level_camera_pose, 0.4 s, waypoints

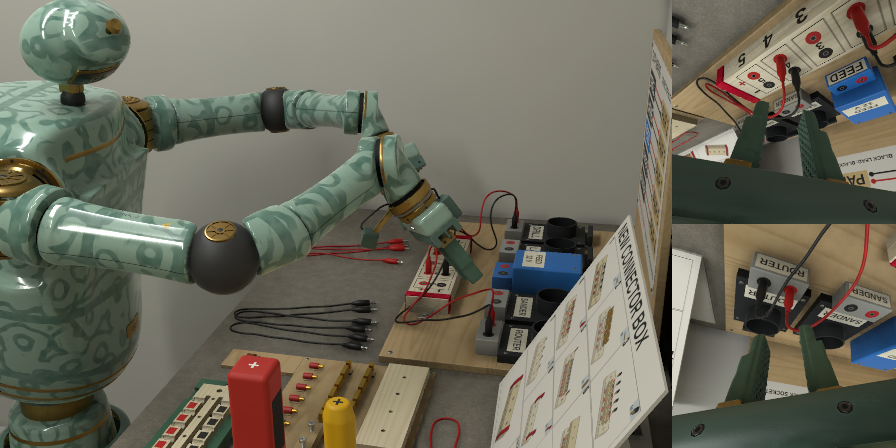R 180 500 1140, 60 80 -9, -19 25 95, 28. L 120 491 1355, 42 80 -43, 88 -23 42, 28. Base. Camera 625, -1 34 94, 100 3 0
R545625535560580491481525595028 L530623589542580457588477542028 B500500500

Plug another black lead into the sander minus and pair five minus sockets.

R541620535564575486448556565028 L528616587549576458584445500028 B500500499
